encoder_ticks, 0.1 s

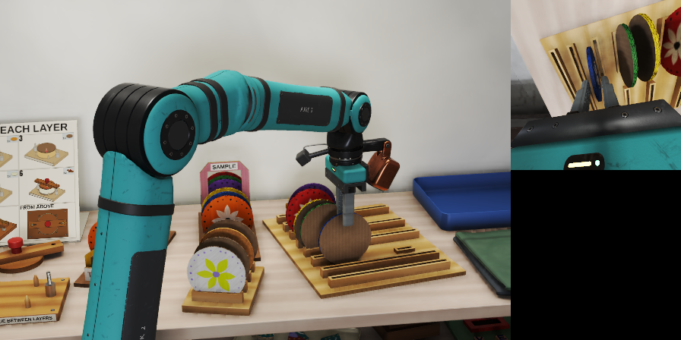R joints 41 10 94 0 75 39, 590 -456 114, 0 0 -100, 98 18 0, 22. Camera -862 -190 716, 95 -6 -32, -7 -100 -3
2512,2167,3120,2047,2901,2488,22

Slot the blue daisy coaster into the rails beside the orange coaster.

2512,2168,3121,2047,2901,2487,0
